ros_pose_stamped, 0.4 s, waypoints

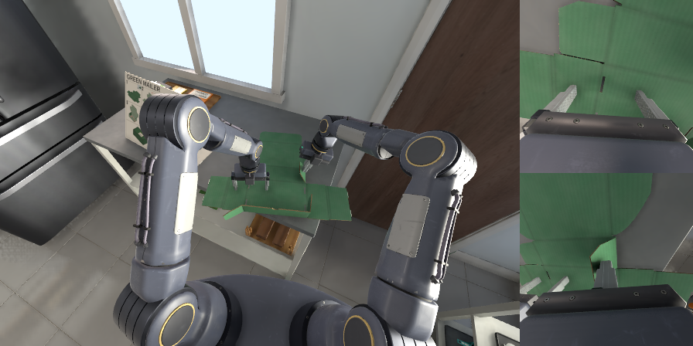R 596 -93 57, -1 24 -97, 2 -97 -24, 0. L 508 111 15, 1 0 -100, 14 -99 0, 110. Base. Head 8 52. Camera 47 10 705, 61 9 -79, 14 -99 0
right_pose: {position: {x: 0.5960, y: -0.0934, z: 0.0574}, orientation: {x: -0.993, y: -0.010, z: 0.003, w: 0.121}}
right_gripper: {position: 0.0000}
left_pose: {position: {x: 0.5077, y: 0.1110, z: 0.0148}, orientation: {x: -0.998, y: -0.070, z: -0.004, w: 0.000}}
left_gripper: {position: 0.1098}
base: {forward: 0.0000, left: 0.0000, turn_left: 0.000}
head: {pan: 0.141, tilt: 0.906}

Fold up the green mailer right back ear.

right_pose: {position: {x: 0.5950, y: -0.0617, z: 0.0249}, orientation: {x: -0.999, y: -0.009, z: 0.001, w: 0.031}}
left_pose: {position: {x: 0.5045, y: 0.1112, z: 0.0061}, orientation: {x: -0.998, y: -0.064, z: 0.000, w: 0.000}}
left_gripper: {position: 0.1100}
base: {forward: -0.0001, left: -0.0001, turn_left: 0.000}
head: {pan: 0.140, tilt: 0.905}
